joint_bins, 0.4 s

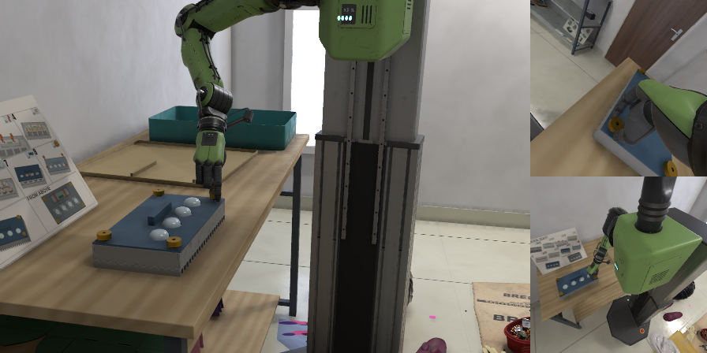R joints -60 62 131 -29 47, 227 -277 69, 1 0 -100, 95 31 1, 7, tips 7 32 124, 24 63 126, 7 44 70, -10 42 62. Torso joints 788. Base. Camera 1295 256 461, -89 -35 -28, -36 93 2

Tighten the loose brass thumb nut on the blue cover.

128 128 128 128 128 0 132 128 127 124 128 128 128 128 128 128 128 128 128 128 128 128
